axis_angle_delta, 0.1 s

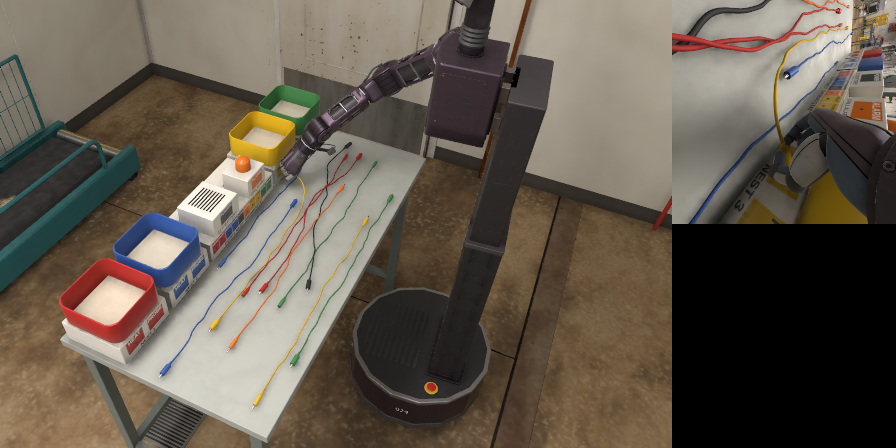R 555 -53 29, 55 -26 -79, 9 96 -25, 1, tips 17 29 89, 16 48 92, 6 37 53, -9 36 47, -18 35 43. Base. Camera -38 1313 1262, 21 -68 -70, -94 -33 4

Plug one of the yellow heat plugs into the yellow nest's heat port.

position: -0.1 -0.1 0.0; rotation: 0.12 0.83 -0.55 0.9; gripper: 0.5; thumb: 0.0 -0.3 0.0; index: 0.0 0.3 0.0; middle: 0.0 0.0 0.0; ring: 0.0 0.0 0.0; little: 0.1 0.0 0.0
base: 0.0 0.0 0.0
